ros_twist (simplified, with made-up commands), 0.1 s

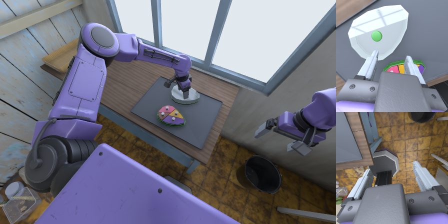R 425 -212 268, 0 0 -100, 0 -100 0, 94. L 601 193 116, 11 -10 -99, -65 -76 0, 62. Camera 112 32 706, 47 25 -85, 47 -88 0

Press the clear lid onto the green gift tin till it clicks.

right_twist: {linear: {x: 0.000, y: 0.000, z: 0.000}, angular: {x: 0.00, y: 0.00, z: 0.00}}
right_gripper: {position: 0.094}
left_twist: {linear: {x: 0.111, y: 0.017, z: -0.042}, angular: {x: -0.05, y: -0.14, z: 0.55}}
left_gripper: {position: 0.062}
